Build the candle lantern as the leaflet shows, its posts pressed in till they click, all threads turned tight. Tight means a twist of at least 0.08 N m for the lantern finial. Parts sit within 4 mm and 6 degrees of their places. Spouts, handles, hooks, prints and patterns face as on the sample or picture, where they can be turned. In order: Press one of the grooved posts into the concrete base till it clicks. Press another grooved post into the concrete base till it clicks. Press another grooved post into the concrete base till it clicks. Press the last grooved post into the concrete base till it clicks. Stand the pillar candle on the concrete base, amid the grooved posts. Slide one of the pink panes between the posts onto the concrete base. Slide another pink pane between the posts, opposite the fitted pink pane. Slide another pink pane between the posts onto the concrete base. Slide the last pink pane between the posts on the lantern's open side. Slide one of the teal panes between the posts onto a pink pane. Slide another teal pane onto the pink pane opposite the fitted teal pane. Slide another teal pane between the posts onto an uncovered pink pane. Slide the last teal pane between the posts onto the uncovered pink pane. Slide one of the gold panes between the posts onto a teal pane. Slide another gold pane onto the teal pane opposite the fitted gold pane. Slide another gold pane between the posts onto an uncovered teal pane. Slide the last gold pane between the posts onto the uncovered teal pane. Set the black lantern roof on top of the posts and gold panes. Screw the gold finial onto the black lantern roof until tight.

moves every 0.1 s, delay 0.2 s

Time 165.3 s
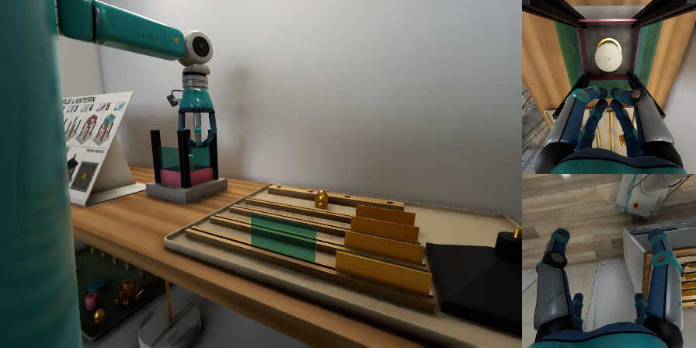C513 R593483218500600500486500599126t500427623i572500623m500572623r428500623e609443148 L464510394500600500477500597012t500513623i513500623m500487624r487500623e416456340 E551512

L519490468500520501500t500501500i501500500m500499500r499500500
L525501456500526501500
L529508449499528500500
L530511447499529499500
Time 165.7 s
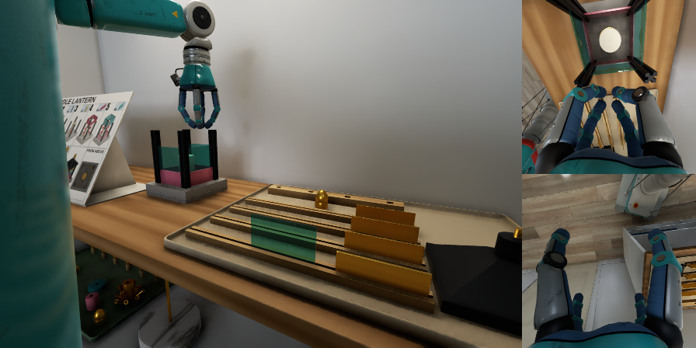C513 R593483218500600500486500599126t500427623i572500623m500572623r428500623e609443148 L469499386499600500493500600017t500515623i514500623m500485623r485500623e415454338 E551512

L531511447499529499500
L531510447500529500500
L531510447500529500500e514501509
L531511447499529500500e519504513
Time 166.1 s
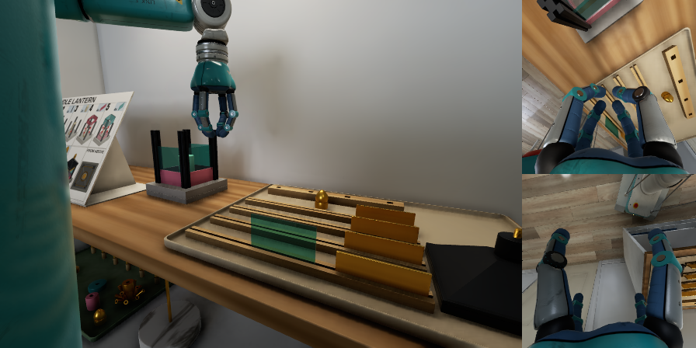C513 R593483218500600500486500599126t500427623i572500623m500572623r428500623e609443148 L481504364499600500536500593018t500516623i515500623m500484623r484500623e414453337 E551512

L531510447499529500500e526506516
L530512447499528500500e533510518
L530510448500528499500
L527510452500526499500
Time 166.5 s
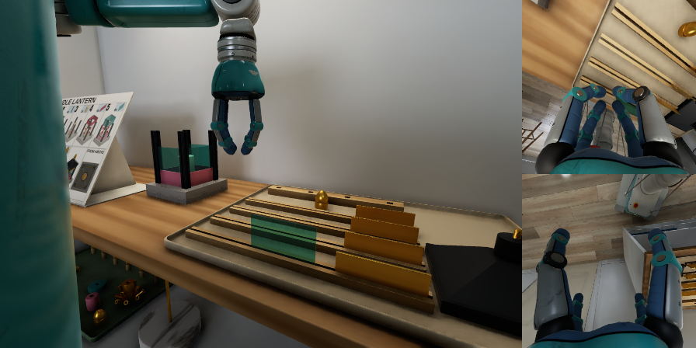C513 R593483218500600500486500599126t500427623i572500623m500572623r428500623e609443148 L495509340499600500573501568018t500516623i515500623m500484623r484500623e423455343 E551512

L523510459499523500500
L515512474499516500500
L507512488500509500500
L501507496
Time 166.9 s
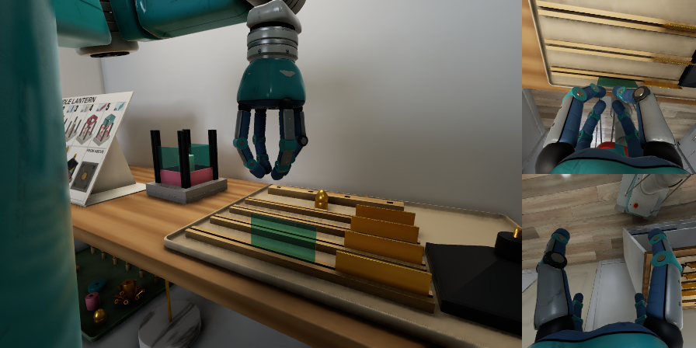C513 R593483218500600500486500599126t500427623i572500623m500572623r428500623e609443148 L507514319499600500594501535018t500516623i515500623m500484623r484500623e441460350 E551512

hold
L500499500
hold
L499500500
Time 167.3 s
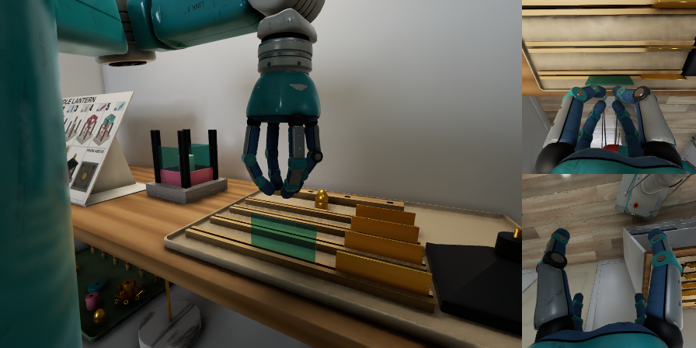C513 R593483218500600500486500599126t500427623i572500623m500572623r428500623e609443148 L508518316499600500596501527018t500516623i515500623m500484623r484500623e446463351 E551512

L499507499
L499516499
L499521500
L500522500t500495500i497500500m500504500r505500500
L500518500i496500500m500505500
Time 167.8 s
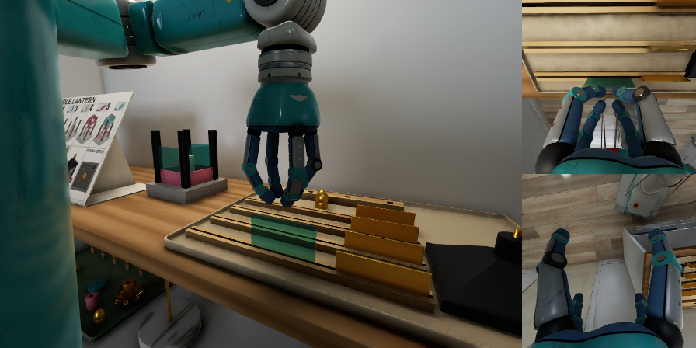C513 R593483218500600500486500599126t500427623i572500623m500572623r428500623e609443148 L508520316499600500596501527018t500516623i515500623m500484623r484500623e446465351 E551512

L499513499t500495500i496500500m500505500r506500500
L499506499t500495500i495500501m500505500r506500500
Lt500495500i495500501m500505500r506500500
Lt500500499i495500500m500506500r501500499
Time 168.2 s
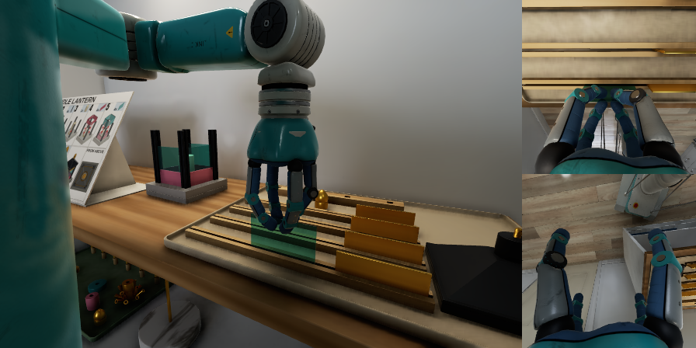C513 R593483218500600500486500599126t500427623i572500623m500572623r428500623e609443148 L508530316499600500596501527010t500511623i512500623m500488623r488500624e446469352 E551512

Lt500498499i497500499m500503499r504500498
L500497500t500493496i491500494m500509494r510500494
L500489500t500488494i486500491m500514491r516500491
L499480501500502499500t500487493i483500489m500517489r519500489
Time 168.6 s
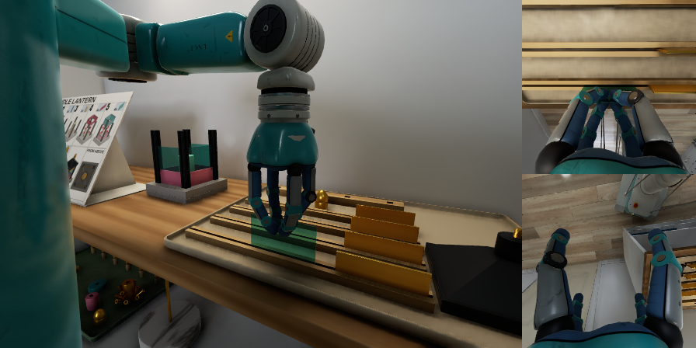C513 R593483218500600500486500599126t500427623i572500623m500572623r428500623e609443148 L508530316499600500596501527006t500510624i510500624m500491625r490500624e446469352 E551512

L495471505500507500500m500516490
L489466512499513501500
L480465525499518501500
L471467538499522500500
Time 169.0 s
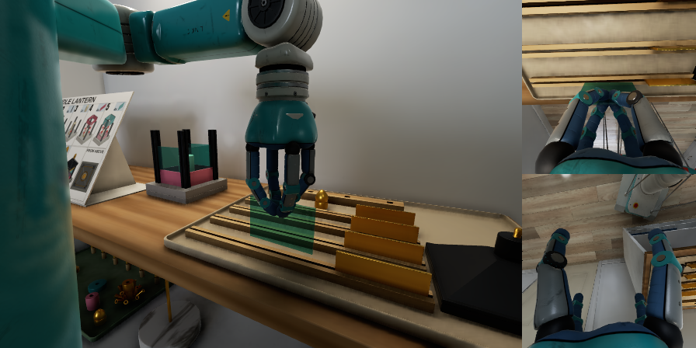C513 R593483218500600500486500599126t500427623i572500623m500572623r428500623e609443148 L508523317500600500597500522002t500508623i508500623m500492623r492500623e444465351 E551512

L466471544498523500500
L464474545498522501500
L464476547499522501500
L464477547499522500500
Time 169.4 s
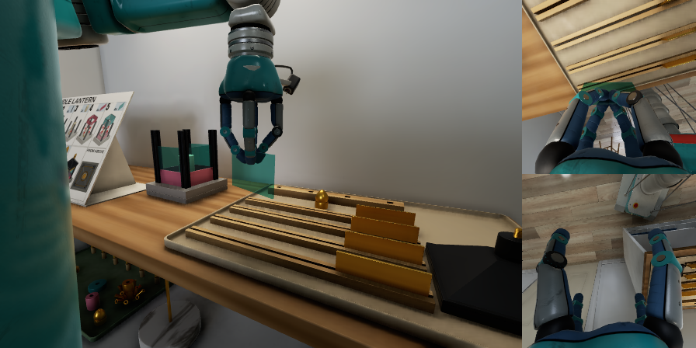C513 R593483218500600500486500599126t500427623i572500623m500572623r428500623e610443148 L497509332499600498600501492002t500508623i508500623m500492623r492500623e426457345 E551512

L464476547499522500500
L464476547499523500500
L464477547498523500500
L464477547498522501500
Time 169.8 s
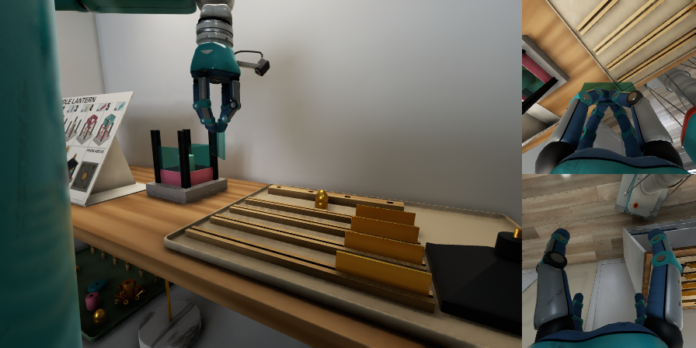C513 R593483218500600500486500599126t500427623i572500623m500572623r428500623e609443148 L481499353497600496592501461002t500508623i508500623m500492623r492500623e413452336 E551512

L465477546499522501500
L464476546499522500500
L464476547498522499500
L465478545498522499500e519505515
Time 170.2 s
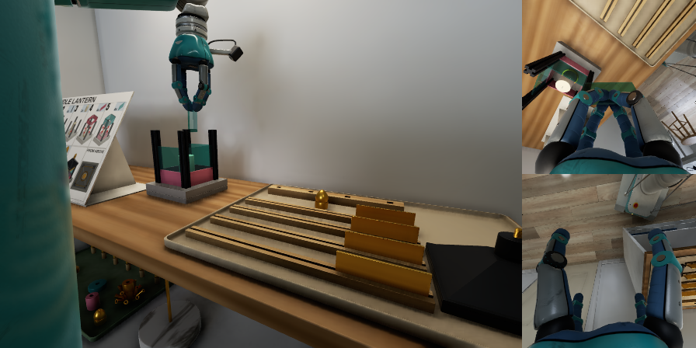C513 R593483218500600500486500599126t500427623i572500623m500572623r428500623e609443148 L466489374496600494574499433002t500508623i508500623m500492623r492500623e411451335 E551512

L473485535499518500500e518499511
L481489525499513500500e516493506
L485490520500511500500e516491506
L485491520500510500500e518491506
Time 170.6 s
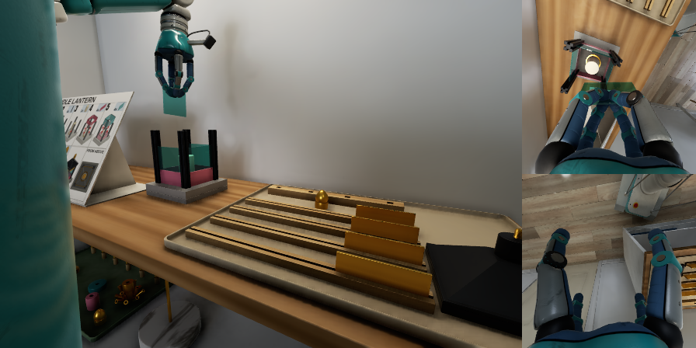C513 R593483218500600500486500599126t500427623i572500623m500572623r428500623e609443148 L452481393495600491551495414002t500508623i508500623m500492623r492500623e418452340 E551512

L485497520499511500500e520493506
L486506518499514500500
L489513514499513500500
L495515508500509500500
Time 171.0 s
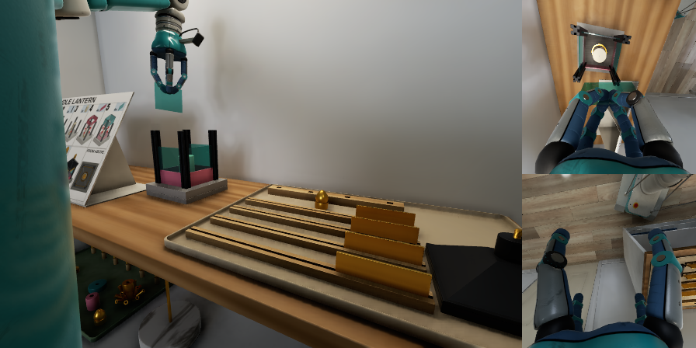C513 R593483218500600500486500599126t500427623i572500623m500572623r428500623e609443148 L445478402494599490536493407002t500508623i508500623m500492623r492500623e426449342 E551512

L500513504500504500500i485501491r517501490
L501510503
L502508502
L501503501
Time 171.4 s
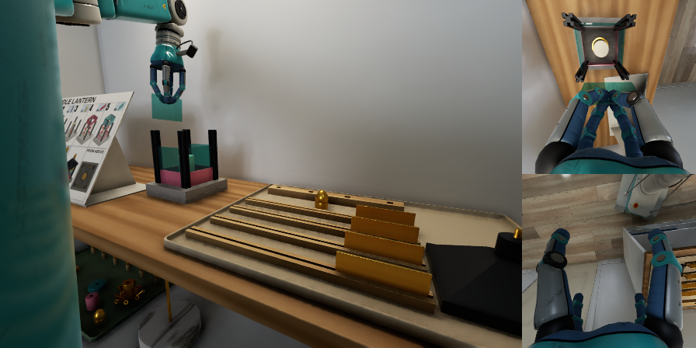C513 R593483218500600500486500599126t500427623i572500623m500572623r428500623e609443148 L443484407493599490523492403002t500508623i508500623m500492623r492500623e429450344 E551512

hold
hold
hold
L500502501
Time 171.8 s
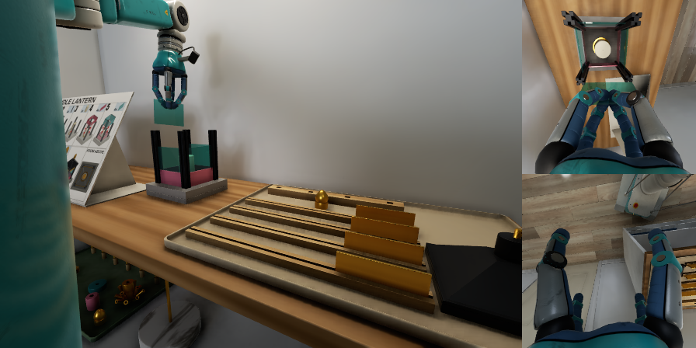C513 R593483218500600500486500599126t500427623i572500623m500572623r428500623e609443148 L443487407493599490523492403002t500508623i508500623m500492623r492500623e429451344 E551512

L500506502
L501508503
L502506503
L501505501502501499500i485501491m499516490r517501489
L499504499504500498500i485501491m499516490r517501489
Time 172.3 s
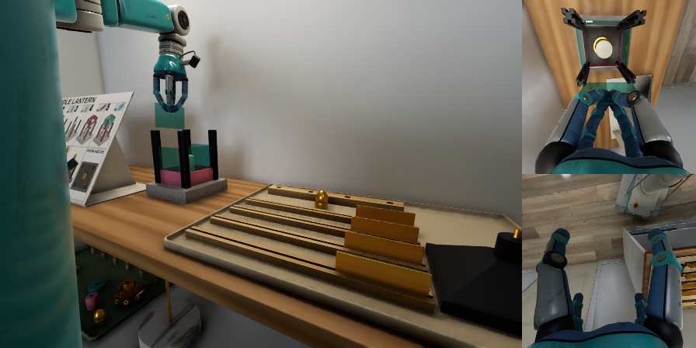C513 R593483218500600500486500599126t500427623i572500623m500572623r428500623e609443148 L444489408493599490523492403002t500508623i508500623m500492623r492500623e430452345 E551512

L497504497505500498500i485501491m499516490r517501490
L498506496505500498500i485501491m499516490r517501490
L498512496504500497500i485501491m499516490r517501490
L498518497503500496500i485501491m499516490r517501490
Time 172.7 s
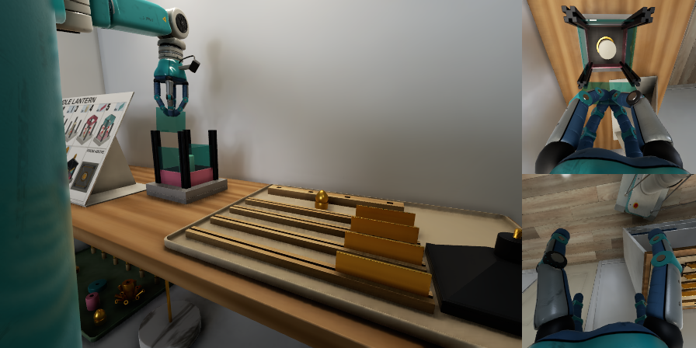C513 R593483218500600500486500599126t500427623i572500623m500572623r428500623e609443148 L444492408495600495523496403002t500508623i508500623m500492623r492500623e425452343 E551512

L498525499502500497500i485501491m499516490r517501490
L499531500i485501491m499516490r517501490
L500531500i485502491m499516490r517501489
L499527500i485502491m499516490r517502489
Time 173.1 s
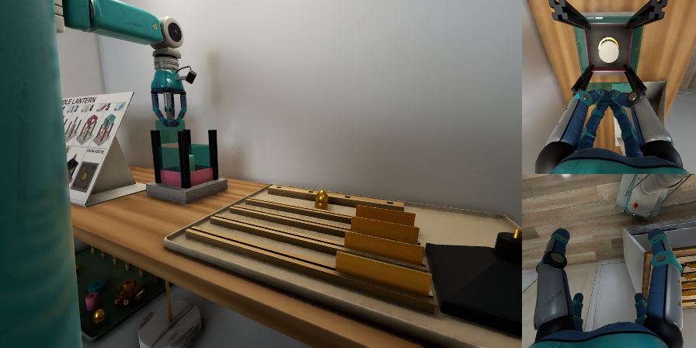C513 R593483218500600500486500599126t500427623i572500623m500572623r428500623e609443148 L443500407499600499523500403002t500508623i508500623m500492623r492500623e418453340 E551512

L499520500i485502491m499516490r517502490
L499514499i485502491m499516490r517502490
L499506499i485502491m499516490r517502490
Li485502491m499516490r517502490
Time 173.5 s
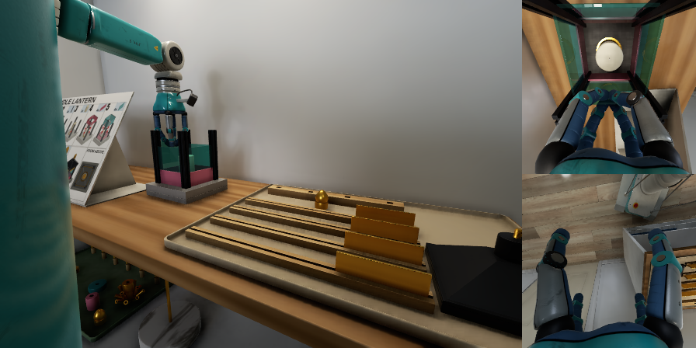C513 R593483218500600500486500599126t500427623i572500623m500572623r428500623e609443148 L443512407500600499523499403002t500508623i508500623m500492623r492500623e417455340 E551512

L500499500i485502491m499516490r517502490
Li485502491m499516490r517502490
Li485502491m499516490r517502490
Li485502491m499516490r517502490
Lt500494497i492501496m499508496r509501496
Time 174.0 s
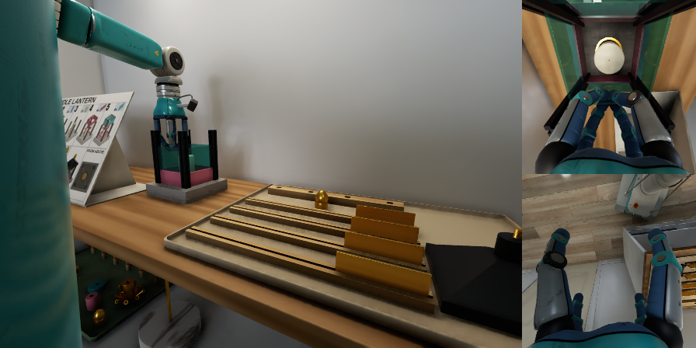C513 R593483218500600500486500599126t500427623i572500623m500572623r428500623e609443148 L443515407500600499523499403002t500508623i508500623m500492623r492500623e417456340 E551512

Lt500499500i499500500m500501500r501500500
Lt500501500i501500500m500499500r499500500
Lt500503499i503500499m500498499r498500499
L499493500t500504499i504500499m500497499r497500499
L499482499t500505499i505500499m500495499r494500499
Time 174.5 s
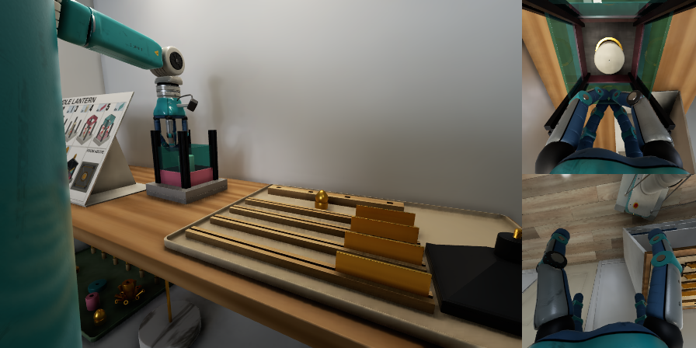C513 R593483218500600500486500599126t500427623i572500623m500572623r428500623e609443148 L443515407500600499523499403005t500509624i510500624m500491624r491500624e417456340 E551512

L499471499t500505500i505500500m500494500r494500500
L499463499t500502500i502500500m500497500r496500500
L509467494500496500500i501500501m500499501
L525482485500488500500r501500500
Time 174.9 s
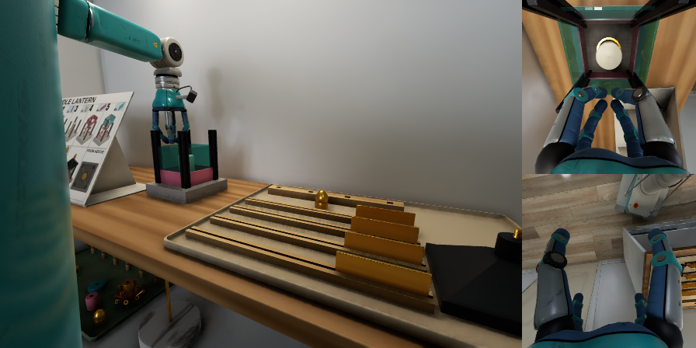C513 R593483218500600500486500599126t500427623i572500623m500572623r428500623e609443148 L443508407500600500523500403014t500514623i514500622m500487622r486500623e417455340 E551512

L539495477500482500500t500501500i501500500m500499500r499500500
L548504472500480500500m500499500
L552508470500479500500r499500500
L554510469500478500500
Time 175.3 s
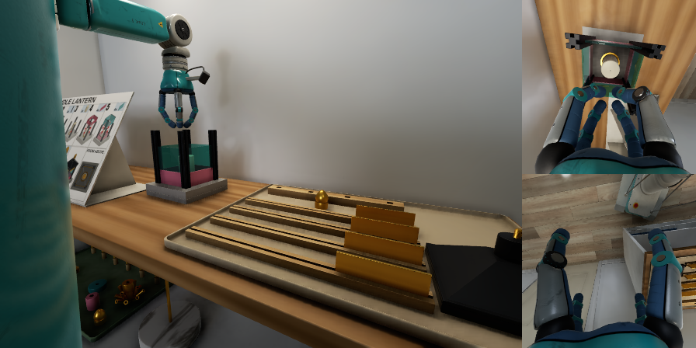C513 R593483218500600500486500599126t500427623i572500623m500572623r428500623e609443148 L453499401500600500538500407016t500515623i515500623m500485623r485500623e417453339 E551512

L553510470500478499500e515497507
L553510469499478499500
L553508469500478499500
L552510470500478500500
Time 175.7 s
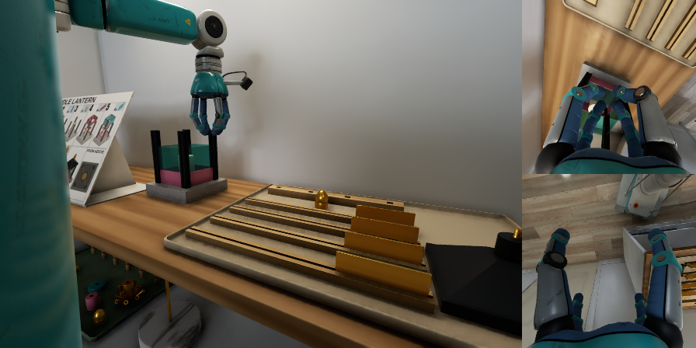C513 R593483218500600499486500599126t500427623i572500623m500572623r428500623e609443148 L476504388499600500565501424018t500516623i516500623m500484623r484500623e421452341 E551512

L552509470500479500500
L553509469500479499500
L553509469500478499500
L552509470500478499500e542498507
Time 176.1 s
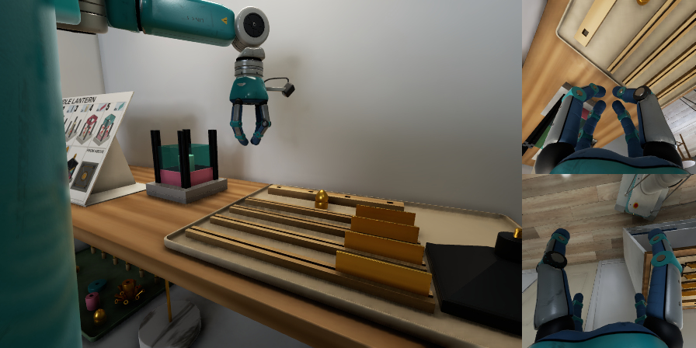C513 R593483218500600500486500599126t500427623i572500623m500572623r428500623e609443148 L499509374499600500586501448018t500516623i516500623m500484623r484500623e433452346 E551512

L552509470500478499500
L552509469500478500500
L552510469500479500500
L552509470500479499500
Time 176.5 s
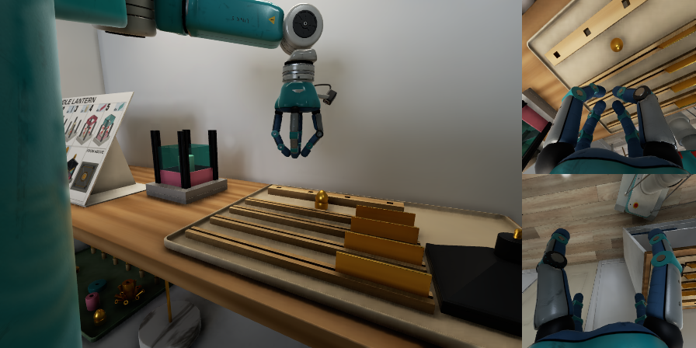C513 R593483218500600500486500599126t500427623i572500623m500572623r428500623e609443148 L523514360500600501598501479018t500516623i516500623m500484623r484500623e452452349 E551512

L549509471500479499500
L544509473500481499500e544502489
L533510480500485499500
L519511489500490499500
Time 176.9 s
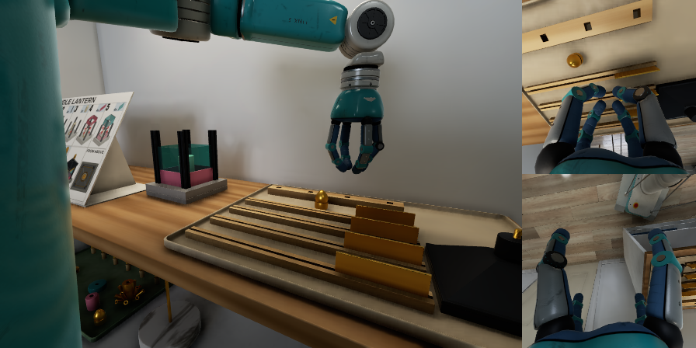C513 R593483218500600500486500599126t500427623i572500623m500572623r428500623e609443148 L546518347499600500599501511018t500516623i516500623m500484623r484500623e474455347 E551512

L506510496500495500500
L501504499
hold
hold
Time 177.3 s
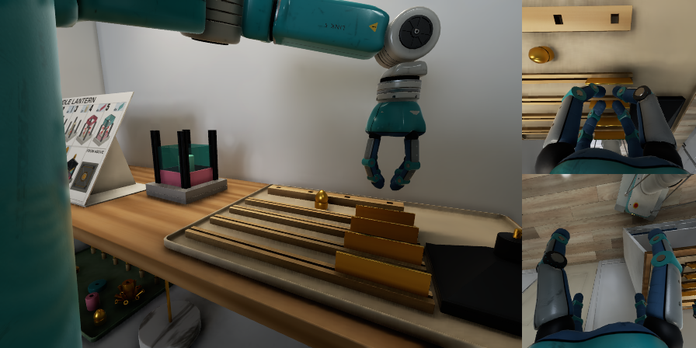C513 R593483218500600500486500599126t500427623i572500623m500572623r428500623e609443148 L556524341499600500596500527018t500516623i516500623m500484623r484500623e484456344 E551512

hold
L498507500
L498516500
L499521500
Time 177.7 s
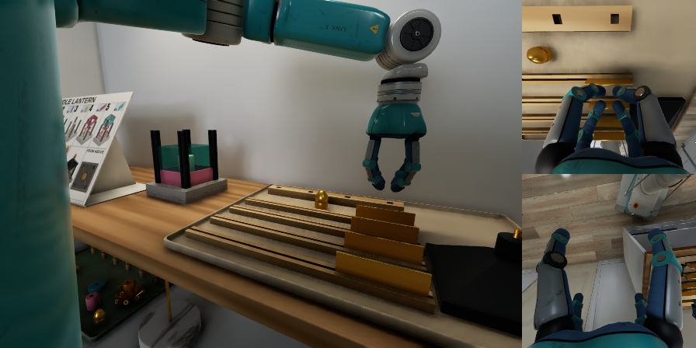C513 R593483218500600500486500599126t500427623i572500623m500572623r428500623e609443148 L556524341500600500596500527018t500516623i516500623m500484623r484500623e485457344 E551512

L500521500t500497500i497500500m500504500r504500500
L499517500t500496500i496500500m500505500r505500500
L499512500t500496500m500505500r505500500
L499506500500500500500t500496500i496500500m500505500r505500500
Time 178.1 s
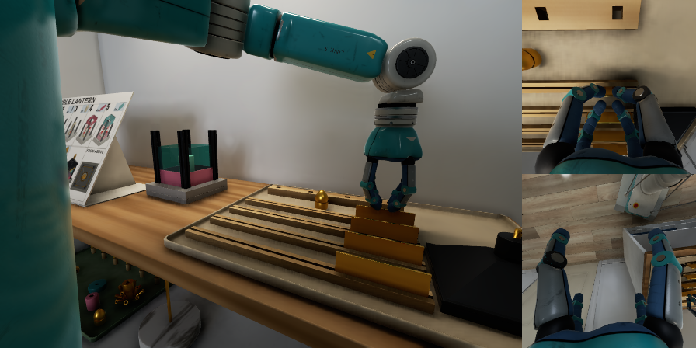C513 R593483218500600500486500599126t500427623i572500623m500572623r428500623e609443148 L556532341499600500596500527017t500516623i515500623m500485623r485500623e485461345 E551512

Lt500496500i496500500m500505500r505500500
Lt500496500i496500500m500505500r505500500
Lt500501500i495500500m500501499r501500499
L500497499t500497498i495500497m500506496r506500496
L500489500t500493496i490500494m500512493r512500493
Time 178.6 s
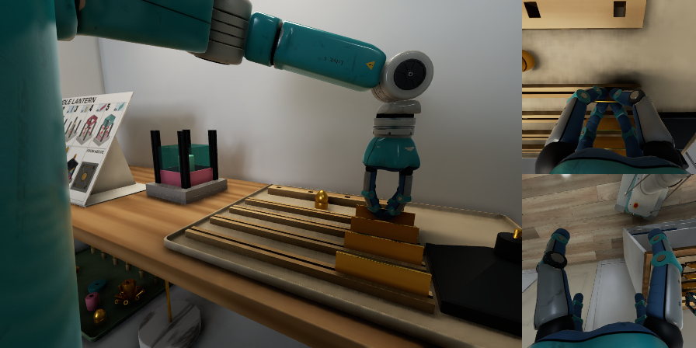C513 R593483218500600500486500599126t500427623i572500623m500572623r428500623e609443148 L555536341499600500596500527006t500510623i511500623m500490624r490500624e486463345 E551512

L498479500t500488494i485500490m500517490r517500490
L493471504t500489494
L486466509499501499500
L472467519
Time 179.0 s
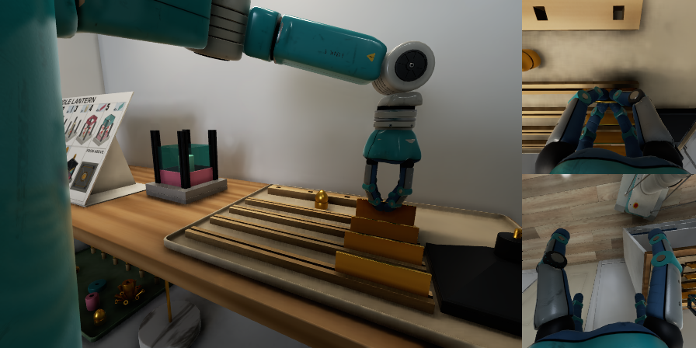C513 R593483218500600500486500599126t500427623i572500623m500572623r428500623e609443148 L555532341499600500596501527003t500509622i509500622m500492623r492500623e485461345 E551512

L460469527499500499500
L453472532499500498500
L451476534e452490504
L451479535499501499500e455493501
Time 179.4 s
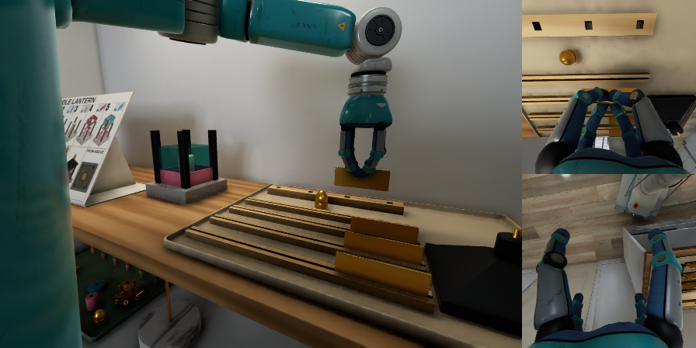C513 R593483218500600500486500599126t500427623i572500623m500572623r428500623e609443148 L544518350501600499596499526003t500509622i509500622m500492623r492500622e472455348 E551512

L451479535e457494498
L451479535499501499500
L451478534
L451479534500500499500
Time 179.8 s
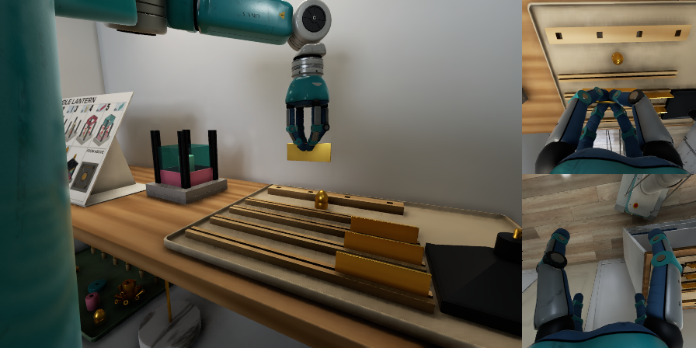C513 R593483218500600500486500599126t500427623i572500623m500572623r428500623e609443148 L523509365503600498597498525003t500509622i509500622m500492623r492500622e451451349 E551512

L451480534500500499500
L450479535499501499500
L451478534499501499500
L451479534
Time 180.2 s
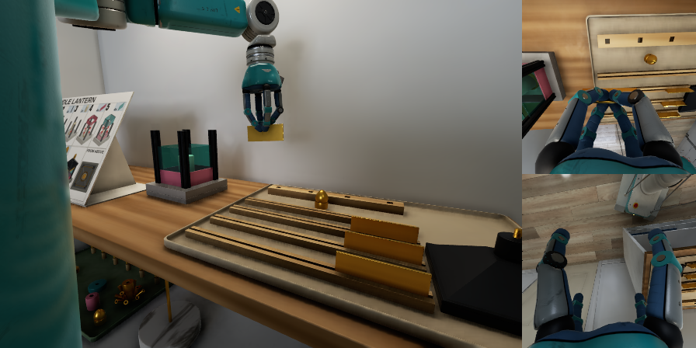C513 R593483218500600500486500599126t500427623i572500623m500572623r428500623e609443148 L502500381505600497597496525003t500509622i509500622m500492623r492500622e436451346 E551512

L450479535500501499500
L451480534499501499500
L453482533499501499500
L461490527
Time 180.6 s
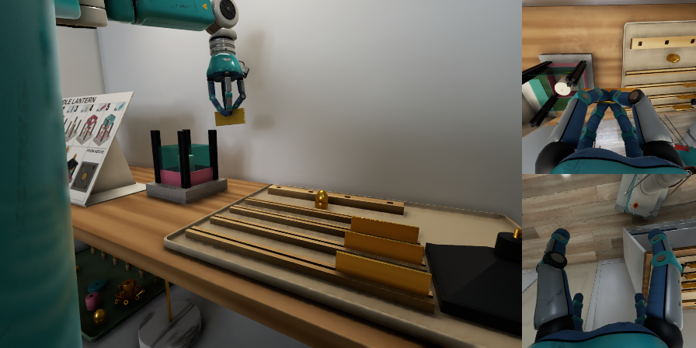C513 R593483218500600500486500599126t500427623i572500623m500572623r428500623e609443148 L481491397507600495597494524003t500509622i509500622m500492623r492500622e431451345 E551512

L470498520500500499500
L482505512
L493510505e500501500
L496511502
